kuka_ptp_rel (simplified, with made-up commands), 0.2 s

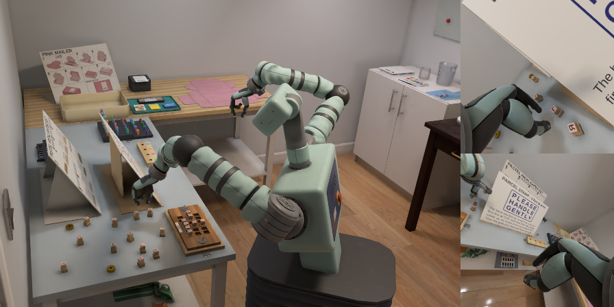R joints 91 132 -49 124 136 -82 48, 398 -400 303, 0 0 -100, 100 0 0, 10, tips 13 23 104, 13 55 105, 5 36 62. L joints 132 18 -122 73 119 -78 136, 619 -8 78, -2 -1 -100, -81 -58 2, 10, tips 13 -23 104, 13 -56 105, 6 -37 62. Torso joints 140. Base. Camera -40 1249 970, 24 -86 -44, -95 -29 5

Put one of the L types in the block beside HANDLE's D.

R: PTP_REL {A1 0.05, A2 0.10, A3 0.16, A4 0.08, A5 0.14, A6 -0.12, A7 0.10}
R: GRIP(10.7)
L: PTP_REL {A1 -5.87, A2 -4.18, A3 1.66, A4 -12.09, A5 3.35, A6 -7.24, A7 2.52}
L: GRIP(10.3)
